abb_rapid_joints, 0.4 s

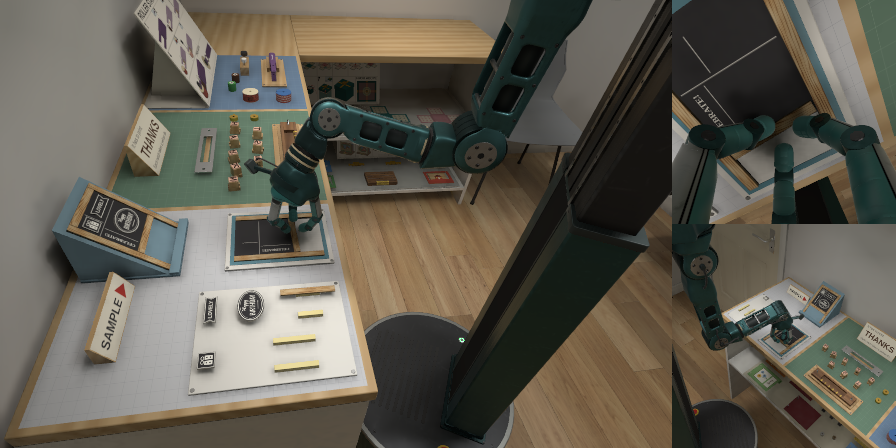R joints -16 -1 102 23 -72 133, 410 123 881, 5 -8 -100, -50 -87 4, 20, tips 0 -18 153, 16 9 152, -16 9 153. Torso joints 804. Base. Camera 152 683 1456, 21 -70 -68, -94 -35 7
MoveAbsJ [-15.8,-0.9,102.5,23.4,-71.8,132.6], vmax, fine, tool0;
g_MoveTo 20.1;
Set_thumb [0.0,-18.5,152.8];
Set_index [15.6,9.0,152.0];
Set_middle [-16.1,9.3,152.6];
Set_torso [803.6];
Set_base [0.0,0.0,0.0];

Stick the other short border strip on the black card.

MoveAbsJ [-17.9,-0.1,105.9,27.7,-79.9,125.1], vmax, fine, tool0;
g_MoveTo 20.2;
Set_index [15.7,9.3,152.0];
Set_middle [-15.8,9.3,152.5];
Set_base [0.1,0.0,0.0];
